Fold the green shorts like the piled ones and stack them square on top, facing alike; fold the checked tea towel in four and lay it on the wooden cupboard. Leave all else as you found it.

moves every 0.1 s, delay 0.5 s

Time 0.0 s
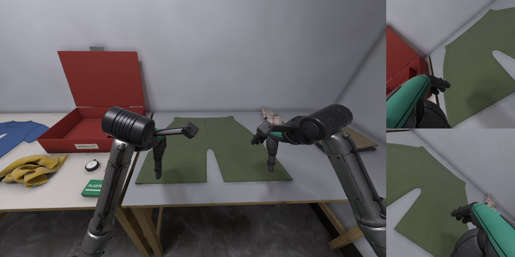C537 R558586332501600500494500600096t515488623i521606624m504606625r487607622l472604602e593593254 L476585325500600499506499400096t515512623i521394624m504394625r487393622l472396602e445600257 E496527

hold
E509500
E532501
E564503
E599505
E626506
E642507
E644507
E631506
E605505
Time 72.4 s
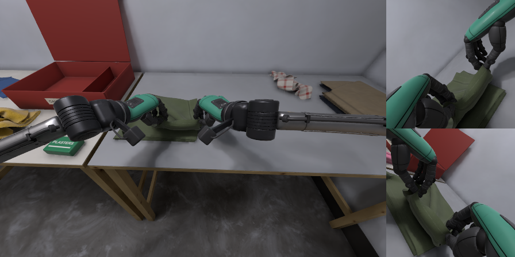C545 R506579334480591536455459579000t515548620i524560626m505559626r487551622l472553609e607531269 L474579333521591535454541421000t514450619i522440626m505442626r487450622l473448610e381554251 E500527

L500499499501500500500
R500502498 L499503497
R500506494 L499507494
R500510491 L499511492
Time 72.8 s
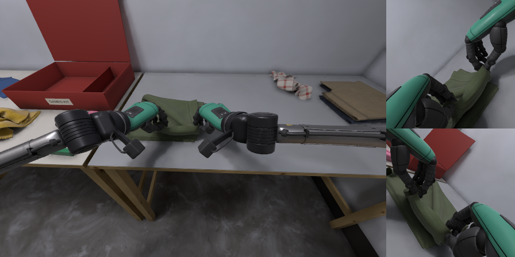C545 R506581332479591537456458579000t515548620i524560626m505559626r487551622l472553609e607532269 L475582331522591536454542422000t514450619i522440626m505442626r487450622l473448610e381554250 E500527

R499511490500499500500 L499511492
R499511491 L498511492
R499510491 L498511492501500500500
R500507493 L499508493
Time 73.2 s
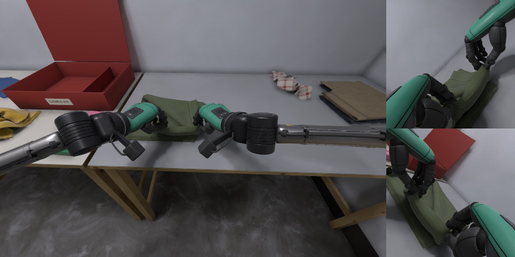C545 R506582331479591537456458579000t515548620i524560626m505559626r487551622l472553609e607533268 L474583330521591536454542422000t514450619i522440626m505442626r487450622l473448610e380554249 E500527

hold
hold
L500500500
hold
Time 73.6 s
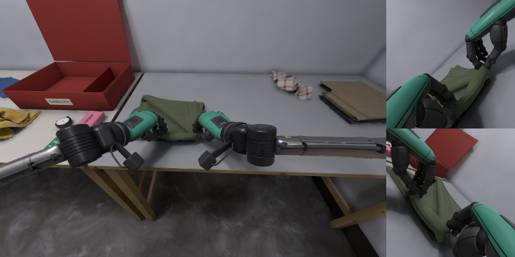C545 R505587328479591537455458579000t515548620i524560626m505559626r487551622l472553609e608536268 L474588327522590537454543422000t514450619i522440626m505442626r487450622l473448610e379555246 E500527

Li498528487
Lt505479488i498523490m500512494r500498500l499497500
Lt502500499i499508496m499501497r500491500l498490501
Lt501521505i500493499m500491499r500487500l500484500
Lt501527505i500490499m500488499r500484500l500487500
Lt501528504i499488500m500489500r501488500l501490499
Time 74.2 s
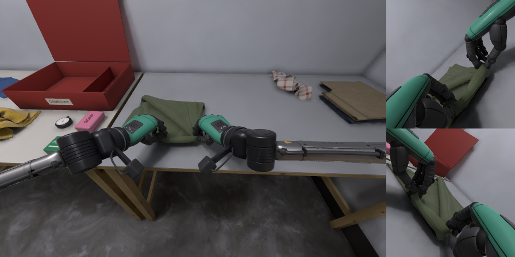C545 R505587327479591537455458579000t515548620i524560626m505559626r487551622l472553609e608537268 L474589326522590537454543422000t514450619i522440626m505442626r487450622l473448610e379555245 E500527

Lt500512501i500494500m500495500l501494499
Lt500503500i500499500m500499500
Lt500498500r500499500l500498500
hold
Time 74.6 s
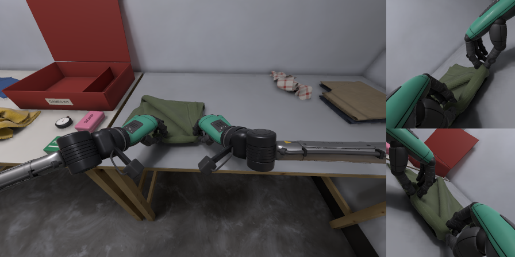C545 R505587327479591537455458579000t515548620i524560626m505559626r487551622l472553609e608537268 L474589326522590537454543422017t515466624i521435625m504434625r487436622l472433610e379555245 E500527

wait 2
L500500501498500501500
L500500501495500503500
L500499501492500505500
L500499500490500506500
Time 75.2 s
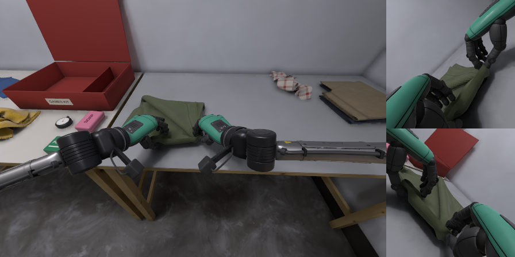C545 R505587327479591537455458579000t515548620i524560626m505559626r487551622l472553609e608537268 L474589326522590537454543422033t515477625i521429625m504429625r488429622l472427609e379555245 E500527

L500499500488500507500
L501500500487500507500
L501500500486500508500
L500501499486500508500
L500501496486500508500e511495520
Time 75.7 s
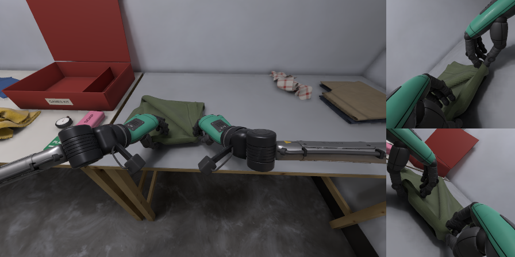C545 R505587327479591537455458579000t515548620i524560626m505559626r487551622l472553609e608537268 L473589327516595528452532419033t515477625i521429625m504429625r488429622l472427609e380555249 E500527

L500503492487500508500
L500503489488500507500
L500503487490501506500
L499503487494500504500
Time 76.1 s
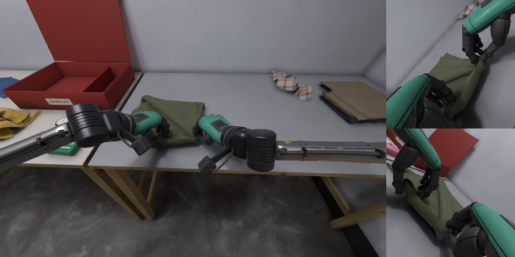C545 R505587327479591537455458579000t515548620i524560626m505559626r487551622l472553609e608537268 L473589326507599512450513415033t515477625i521429625m504429625r488429622l472427609e385554257 E500527

L499502486497500502500
L498502485
L498501485499500500500
L498501485499500501500
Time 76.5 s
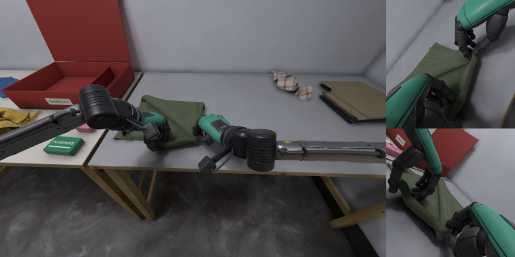C545 R505587327479591537455458579000t515548620i524560626m505559626r487551622l472553609e608536268 L473591322497600494449493414033t515477625i521429625m504429625r488429622l472427609e388553263 E500527

L499501486i500501500
R500500500 L499501488499500501500i500502500
L499501491
hold
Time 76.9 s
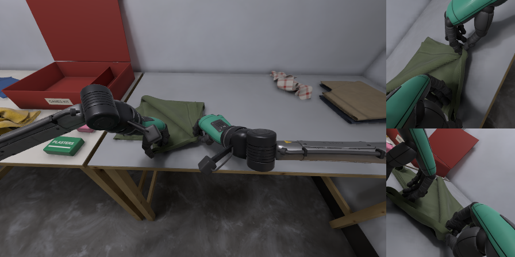C545 R505587327479591537455458579000t515548620i524560626m505559626r487551622l472553609e608536268 L472592316494599490449488415033t515477625i521429625m504429625r488429622l472427609e387553261 E500527

L500501498i500504499m500501500
L500501499499500500500
Li500505499
hold
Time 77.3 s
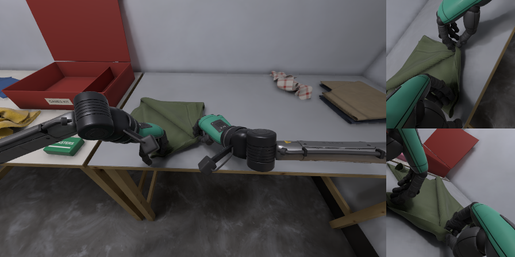C545 R505587327479591536455458579000t515548620i524560626m505559626r487551622l472553609e608537268 L471592311493599489449487415034t515477625i521428626m504429625r488429622l472427609e386552259 E500527

hold
L499494499501500499500
L499486498502500499500
L499480498503500498500i500501500
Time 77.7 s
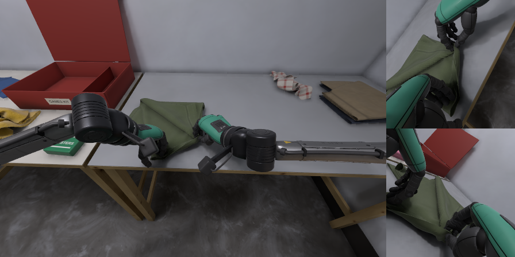C545 R505588327479591536455458579000t515548620i524560626m505559626r487551622l472553609e608537268 L471592310493599488450486415033t515477625i521429625m504430625r488429622l472427609e386552259 E500527

L499477500503501498500i500499500
L499474507503501498500i500498500
L500472515503501498500
L501473523502501498500
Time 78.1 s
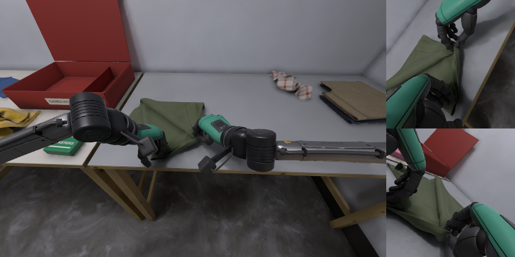C545 R505587327479591537455458579000t515548620i524560626m505559626r487551622l472553609e608536268 L471589310494599489449488415031t515477625i521432625m504430625r488429622l472427609e385552259 E500527

L502475529502501498500e509493515
L502479533503501498500e511493516
L502483535503501499500
L503489533503502499500
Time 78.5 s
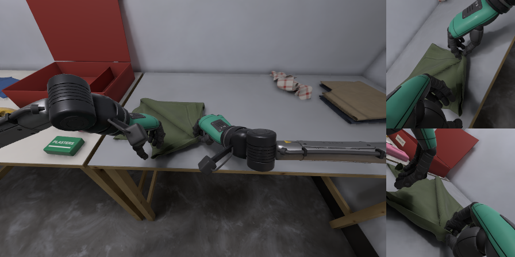C545 R505587327479591537455458579000t515548620i524560626m505559626r487551622l472553609e608537268 L471579313497600494448493415032t515477625i521430625m504430625r488429622l472427609e385549260 E500527

L504494530502502499500
L506497529502502499500
L509499528
L513500528501502500500
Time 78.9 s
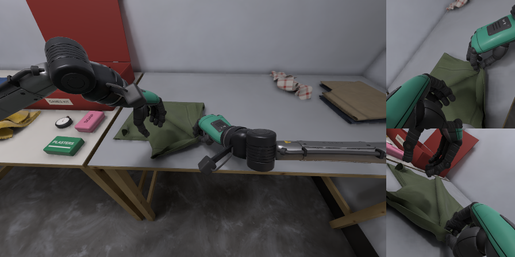C545 R505587327479591537455458579000t515548620i524560626m505559626r487551622l472553609e608537268 L472571326499600497447497415032t515477625i521430625m504430625r488429622l472427609e389547266 E500527

L517500528500502500500
L520499528500502500500
L522499528501502500500
L522499526
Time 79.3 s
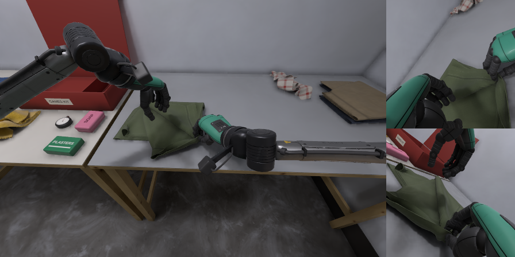C545 R505587327479591537455458579000t515548620i524560626m505559626r487551622l472553609e608537268 L475569339500600499444499417032t515477625i521430625m504430625r488429622l472427609e396547272 E500527

L520499523501501499500
L517500519501501499500
L513500514501501500500
L508499508
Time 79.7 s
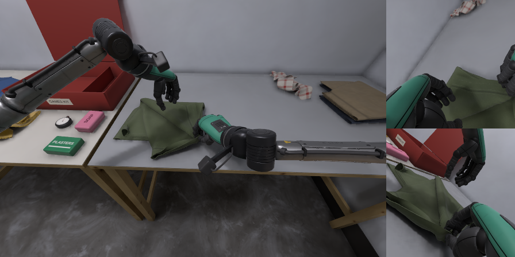C545 R505587327479591537455458579000t515548620i524560626m505559626r487551622l472553609e608537268 L482569350500600498442498419032t515477625i521430625m504430625r488429622l472427609e406547280 E500527

hold
hold
hold
L501501500500504500500t500505499i500495500m500495500r500495500l500495500e499498500
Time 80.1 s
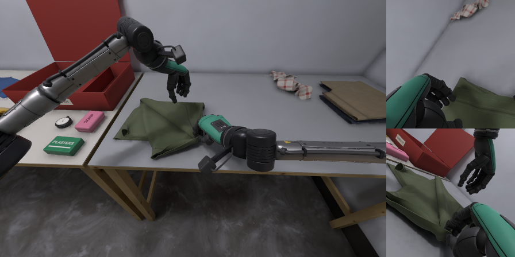C545 R505587327479591537455458579000t515548620i524560626m505559626r487551622l472553609e608537268 L490570358500600499440499420032t515477625i521430625m504430625r488429622l472427609e416546285 E500527

L503503502500508500500t500505499e501498501
L505504503500511499500t500504500
L507504504500514499500
L508505504501517500500m500499500
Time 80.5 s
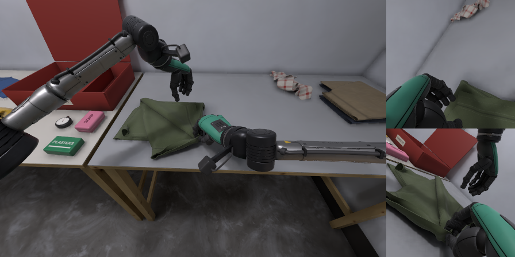C545 R505587327479591537455458579000t515548620i524560626m505559626r487551622l472553609e608537268 L491569359500600499440499420032t515477625i521430625m504430625r488429622l472427609e417546286 E500527

L509507505501519500500
L510508505500519500500
L510507505500519499500
L509506505501520499500
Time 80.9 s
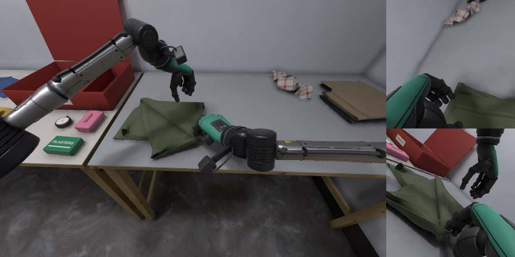C545 R505587327479591537455458579000t515548620i524560626m505559626r487551622l472553609e608536268 L492571360500600499429499429042t515482624i521425625m504425625r488424622l472422609e418545286 E500527

L508507505501520500500
L508506505501518500500
L508505504500516500500
L507504503500513500500
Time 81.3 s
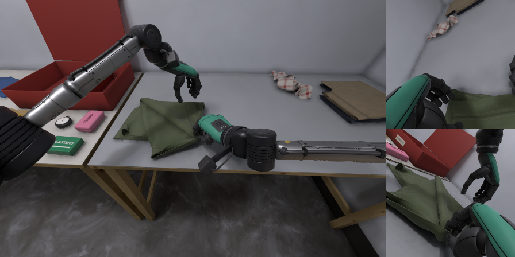C545 R505587327479591537455458579000t515548620i524560626m505559626r487551622l472553609e608536268 L496574362500600499413500451042t515482624i521425625m504424625r488424622l472422609e425546288 E500527

L505504502500509500500
L502502502501505500500
hold
hold
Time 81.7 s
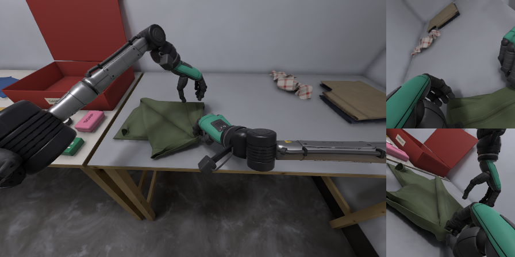C545 R505587327479591537455458579000t515548620i524560626m505559626r487551622l472553609e608536268 L500577364500600500403500478042t515482624i521425625m504424625r488424622l472422609e435544291 E500527

L500499499
hold
hold
L499504500
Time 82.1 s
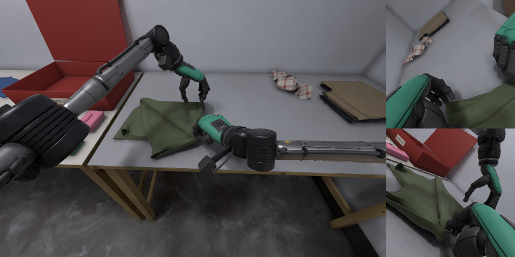C545 R505587327479591537455458579000t515548620i524560626m505559626r487551622l472553609e608536268 L501578365500600500401500484042t515482624i521425625m504424625r488424622l472422609e439543291 E500527

L498508500
L498511501
L498511501
L499511500
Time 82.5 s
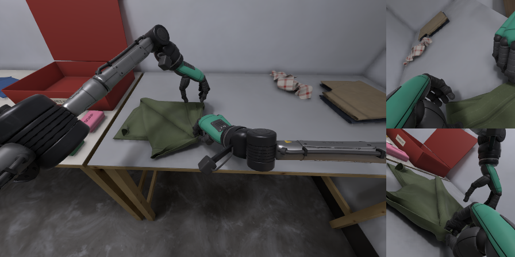C545 R505587327479591537455458579000t515548620i524560626m505559626r487551622l472553609e608536268 L501578365500600500401500484042t515482624i521425625m504424625r488424622l472422609e439543291 E500527

L498510500
L498510500
L498510501
L499506500499500500500
